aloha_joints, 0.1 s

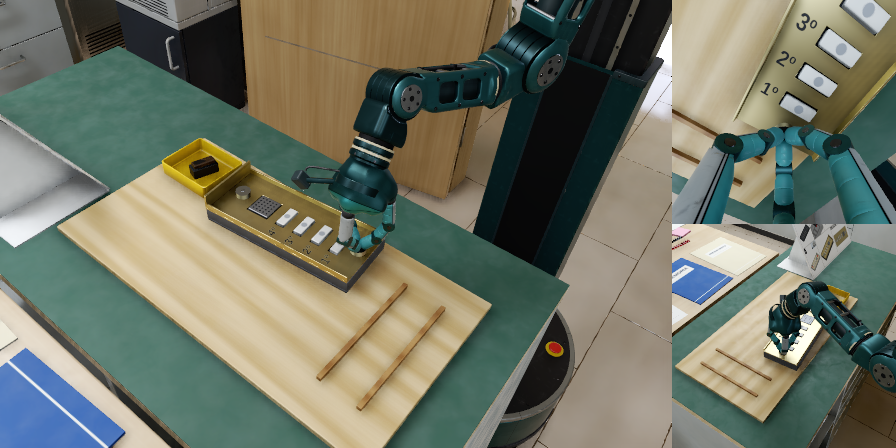R joints 20 10 90 19 -64 151, 486 -113 922, 0 0 -100, -99 -11 0, 3, tips 0 -9 151, 8 5 151, -9 5 152. Torso joints 835. Base. Camera 1028 234 1591, -58 -42 -70, -62 78 4
[0.347, 0.177, 1.571, 0.323, -1.123, 2.642, 0.02, 0.000, -0.009, 0.151, 0.008, 0.005, 0.151, -0.009, 0.005, 0.152, 0.835, 0.000, 0.000, 0.000]

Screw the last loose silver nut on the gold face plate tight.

[0.393, 0.214, 1.558, 0.507, -1.292, 2.318, 0.06, 0.000, -0.014, 0.153, 0.011, 0.007, 0.153, -0.010, 0.006, 0.153, 0.834, 0.000, 0.000, 0.000]
